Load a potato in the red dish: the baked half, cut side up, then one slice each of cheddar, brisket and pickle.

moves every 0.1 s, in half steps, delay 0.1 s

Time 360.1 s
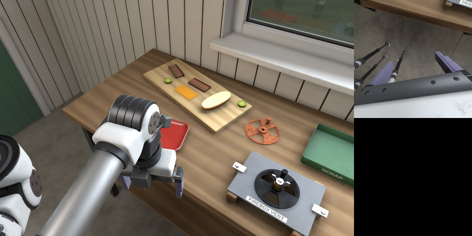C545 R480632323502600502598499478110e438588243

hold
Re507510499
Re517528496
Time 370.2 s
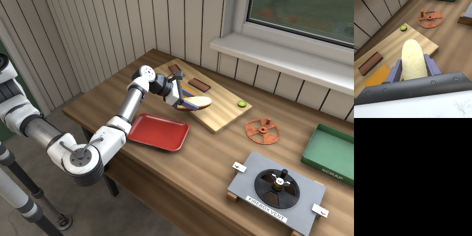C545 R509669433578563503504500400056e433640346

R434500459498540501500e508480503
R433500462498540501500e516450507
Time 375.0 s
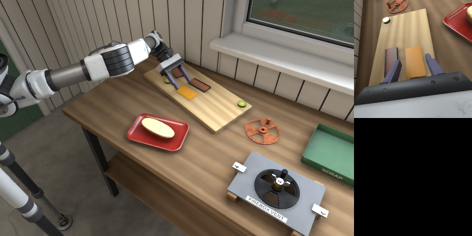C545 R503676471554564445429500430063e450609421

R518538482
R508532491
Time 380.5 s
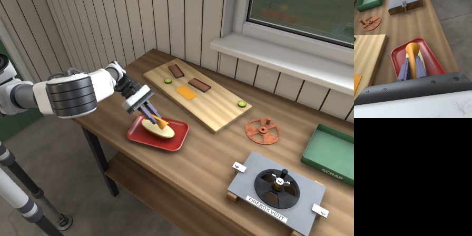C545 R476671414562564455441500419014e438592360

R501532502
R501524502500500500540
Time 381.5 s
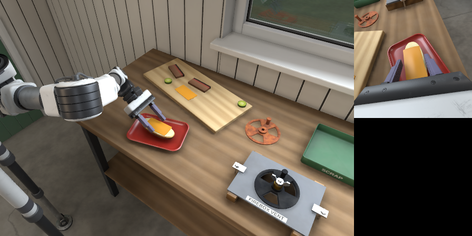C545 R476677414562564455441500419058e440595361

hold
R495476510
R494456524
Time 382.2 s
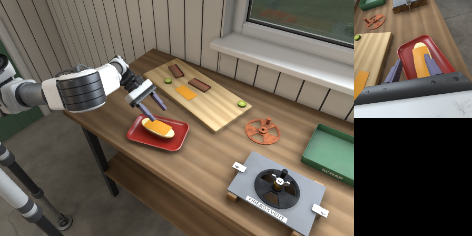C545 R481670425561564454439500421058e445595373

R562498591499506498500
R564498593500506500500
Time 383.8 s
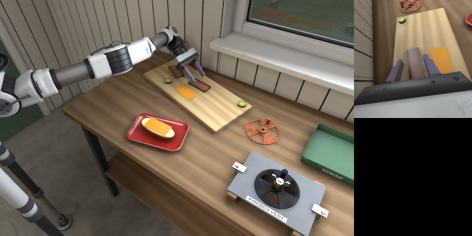C545 R520675481554563445429500430053e446618437

hold
R500500500
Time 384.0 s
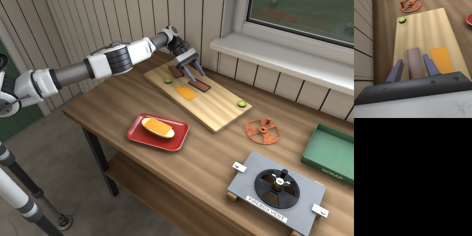C545 R520675481554563444428500430053e445618437

R503510495500500500497
R509524489500500500496
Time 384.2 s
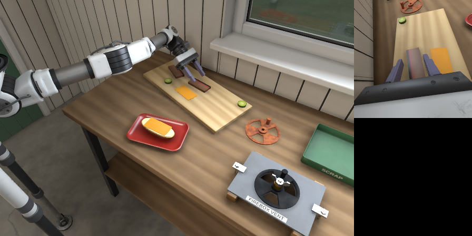C545 R520675481554563444428500430053e445618437

R512536487
R509536492
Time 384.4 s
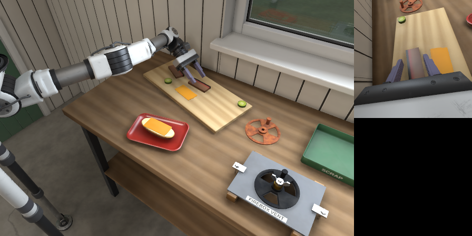C545 R521678480554563444428500430053e446620436

R503526497
R500512500500500500497
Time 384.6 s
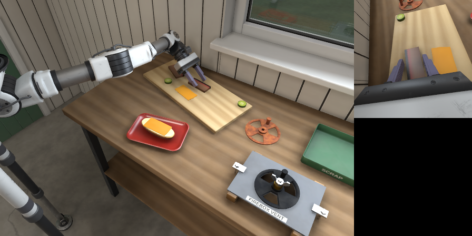C545 R522681479554563444428500430049e446622437

hold
hold
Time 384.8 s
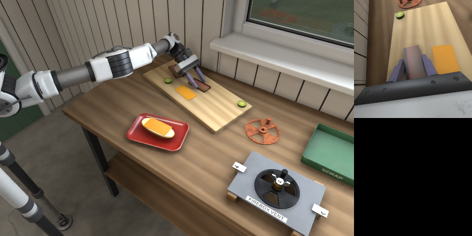C545 R522682479554563444428500430046e446622437

R500500500500500500497
hold
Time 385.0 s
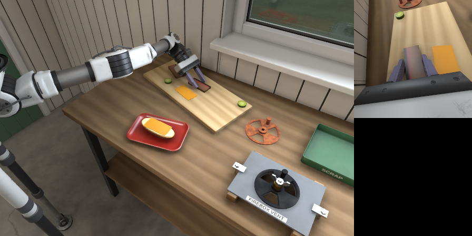C545 R522682479554563444428500430043e446622437

R500500500500500500497
hold
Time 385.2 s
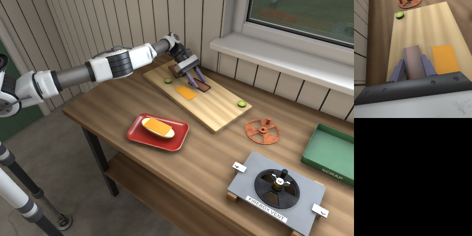C545 R522682479554563444428500430041e446622437

hold
hold
R499490498
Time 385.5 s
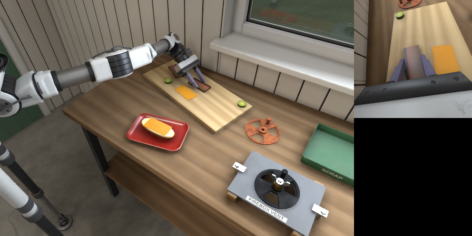C545 R522682479554563444428500430041e446622437

R497470497
R495452491
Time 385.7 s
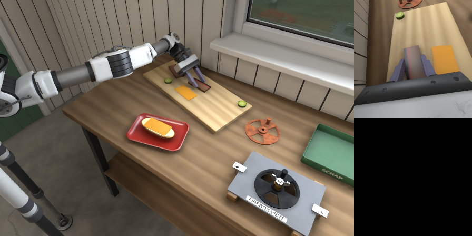C545 R522680479554563444428500430041e446620436

R490448485
R489460484
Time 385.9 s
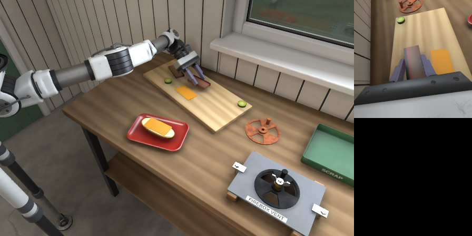C545 R521674478554563444428500430041e447617433

R494480490
hold
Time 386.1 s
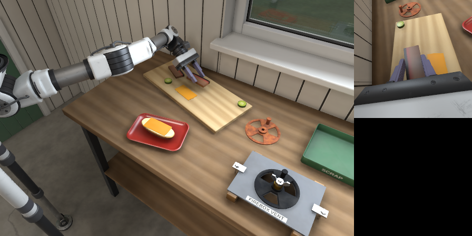C545 R520672476554563444429500430041e448614431

hold
hold
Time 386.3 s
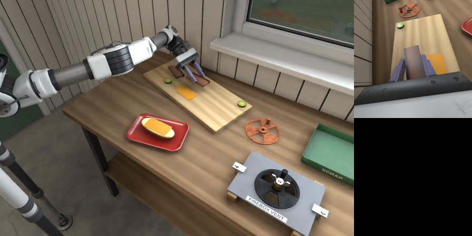C545 R520672476554563444428500430041e448614431

R482498476500498500500
R463494447500496500500
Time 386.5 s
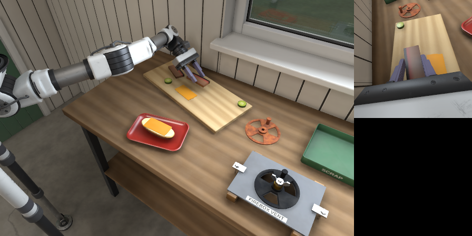C545 R519672475555563444429500430041e448614429

R449490422500494500500
R443490415502494499500
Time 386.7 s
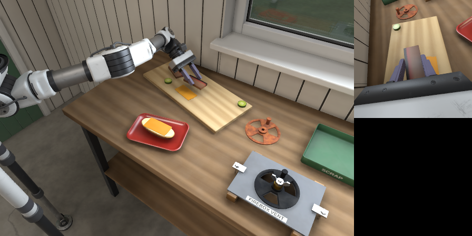C545 R514671468556563446430500428041e451609418

R436492410500494500500
R435492408500494500500
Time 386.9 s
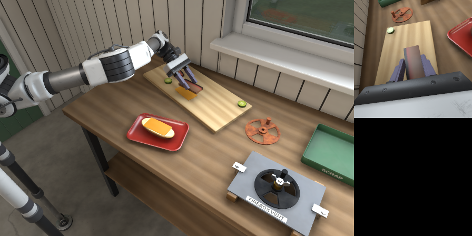C545 R508671459557563447432501427041e452605407

R436492407500494500500
R438492409500494500500
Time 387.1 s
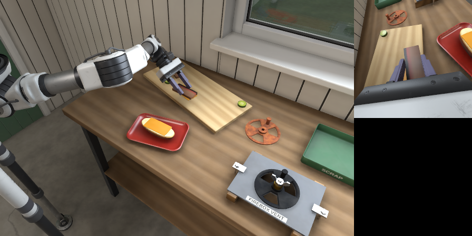C545 R501670450559563449434501425041e451602397

R438492409498494501500
R438492409498494501500
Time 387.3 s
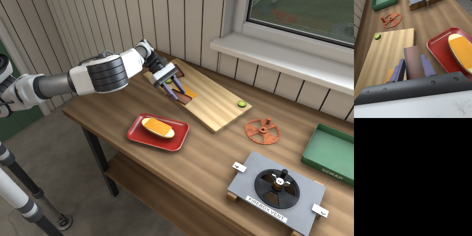C545 R495669441560563450436501423041e449598387

R436492407498494501500
R436492407500492500500
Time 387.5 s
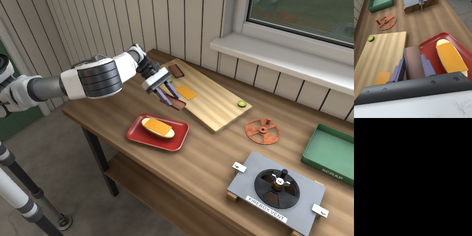C545 R489668432561563451438500422041e446595378

R439494410500494500500
R444500419500494500500
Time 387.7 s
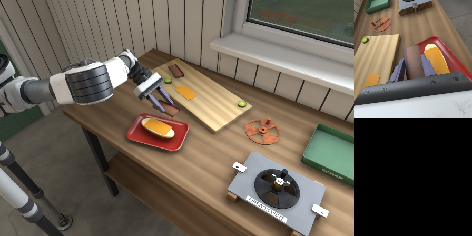C545 R482667423562563454440501420041e442592368

R459512440498496501500
R473522462
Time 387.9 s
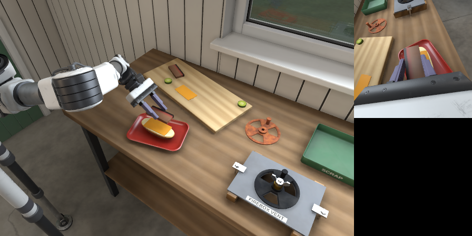C545 R478668416563563455441501419041e439590362

R489520484
hold
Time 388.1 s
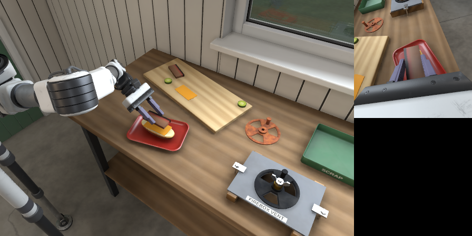C545 R476671414563563455441500419041e439591361

hold
hold
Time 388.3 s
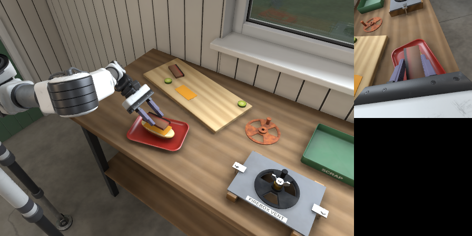C545 R476671414563563454441500419041e439591361

R500514500
R499528498
R499532498
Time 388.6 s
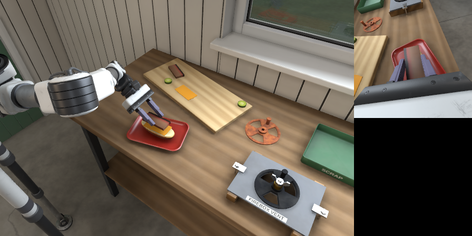C545 R476672414563563454441500419041e440593361

R500524500500498500513
hold
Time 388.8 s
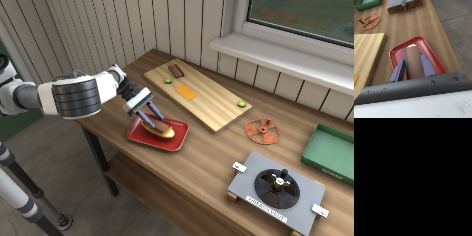C545 R476675414563563454441500419041e440595361

hold
R500500500
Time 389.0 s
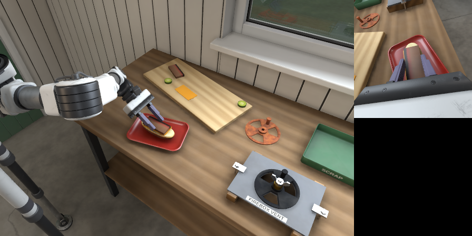C545 R476676414563563455442500419041e440595361

hold
hold
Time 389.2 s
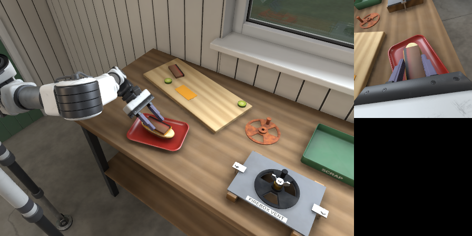C545 R476676414563563455442500419054e440595361

hold
hold
R492476512
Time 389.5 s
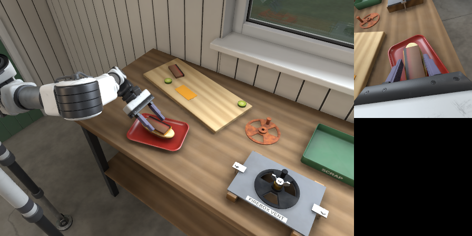C545 R476677414563563455442500419054e440595361

R486454530500498500500
R493456566501492502500e511478543
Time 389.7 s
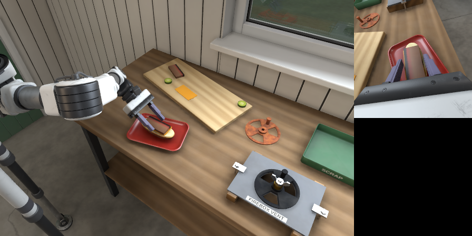C545 R475674415563563455442500419054e440593363

R507474597501488502492
R514490617501484502500
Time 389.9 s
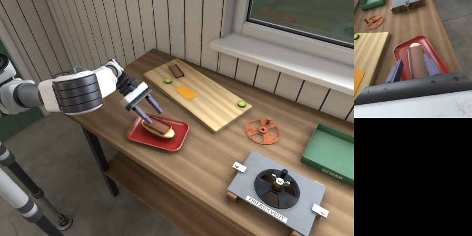C545 R475670422564564457445500417054e442592369

R515496622501482502500
R516498620501482502500
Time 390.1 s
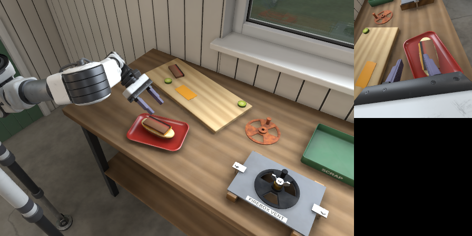C545 R476669435566564461449500414054e446593378

R517498622501482502500
R517500622501482502500
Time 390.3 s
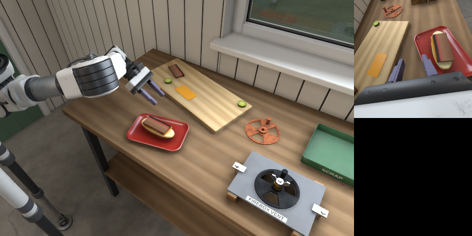C545 R478669447568564465455500411046e448595387

R516500620501482502500
R516498620501484502500
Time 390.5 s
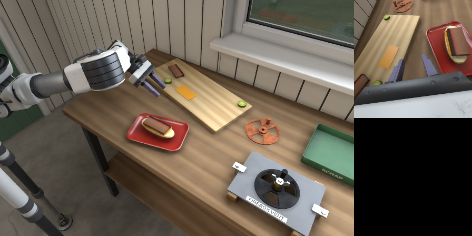C545 R480669459570565469460500408046e450597396

R516500620501484502500
R515506616503482500500
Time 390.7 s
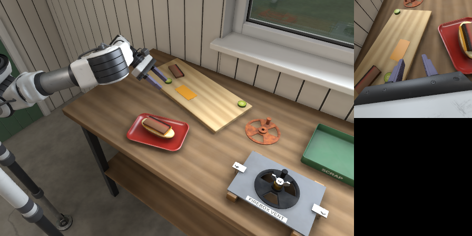C545 R481668471571565473465500406046e450599405

R514514606502484499500
R511528575502488499500
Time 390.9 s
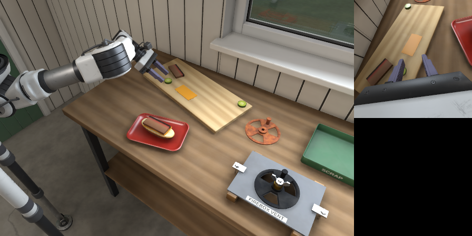C545 R483669483572566478471500404046e450601413

R507536542500494500500
R502528514
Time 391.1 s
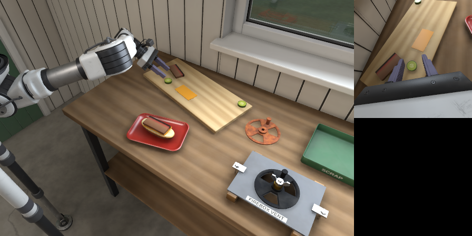C545 R484672490573565480474500403046e450604417

hold
hold
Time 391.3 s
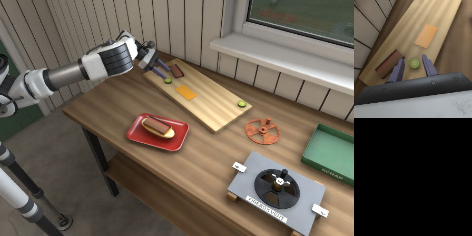C545 R484675491573566480474500403046e450605418

hold
hold
